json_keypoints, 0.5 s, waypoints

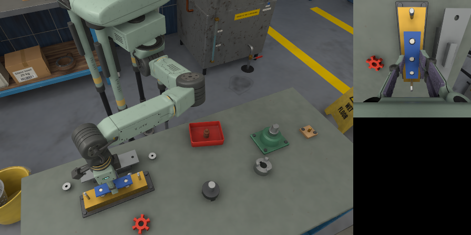R 558 -444 940, 0 0 -100, -93 36 0, 33. Base. Camera 958 -509 1670, -48 43 -77, 68 73 -2
{"arm": {"points": [557.9, -443.8, 1059.5, 582.7, -453.2, 939.5, 532.8, -434.0, 939.5]}, "base": [0.0, 0.0, 0.000]}

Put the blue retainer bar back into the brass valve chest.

{"arm": {"points": [557.7, -443.8, 1053.5, 579.3, -451.9, 933.4, 536.2, -435.3, 933.5]}}
